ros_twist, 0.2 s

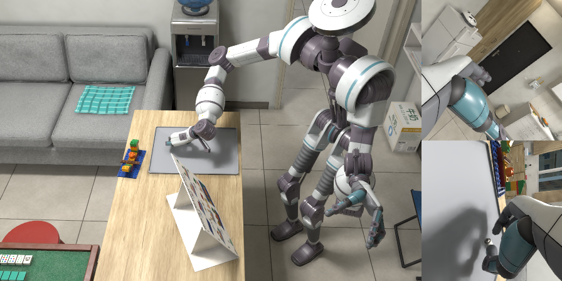R 562 -442 27, -22 -65 -73, 95 -32 0, 14, tips 24 35 133, 26 82 135, 9 55 92. L 542 621 524, 96 21 -16, 22 -98 0, 119, tips 21 14 152, 30 -130 154, 6 -130 154. Base. Camera 1315 1076 1616, -39 -62 -68, -85 53 0

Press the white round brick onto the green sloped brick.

right_twist: {linear: {x: 0.001, y: -0.016, z: -0.012}, angular: {x: 0.00, y: 0.00, z: -0.04}}
right_gripper: {position: 0.013}
right_thumb: {thumb_x: 0.000, thumb_y: 0.000, thumb_z: 0.000}
right_index: {index_x: 0.000, index_y: 0.000, index_z: 0.000}
right_middle: {middle_x: 0.000, middle_y: 0.000, middle_z: 0.000}
left_twist: {linear: {x: 0.000, y: 0.000, z: 0.000}, angular: {x: 0.00, y: 0.00, z: 0.00}}
left_gripper: {position: 0.119}
left_thumb: {thumb_x: 0.000, thumb_y: 0.000, thumb_z: 0.000}
left_index: {index_x: 0.000, index_y: 0.000, index_z: 0.000}
left_middle: {middle_x: 0.000, middle_y: 0.000, middle_z: 0.000}
cmd_vel: {linear: {x: 0.000, y: 0.000}, angular: {z: 0.00}}
